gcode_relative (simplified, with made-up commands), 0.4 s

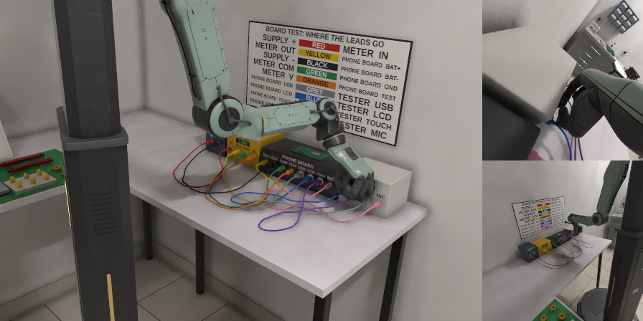R 565 -11 41, -5 0 -100, 44 -90 -2, 0, tips 20 45 129, 26 62 132, 8 54 76, -13 52 68. Base. Camera -195 -1003 643, 36 85 -38, 93 -38 3

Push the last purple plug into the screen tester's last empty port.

G91 G1 X-12.2 Y-7.9 Z-1.0 A-0.2 B0.3 C-0.6 S6.7
M100 (thumb) -1.0 -18.4 3.5
M100 (index) -2.9 22.6 4.9
M100 (middle) 0.0 -0.8 9.2
M100 (ring) 0.0 -2.7 7.7
M100 (base) 0.4 0.0 0.1
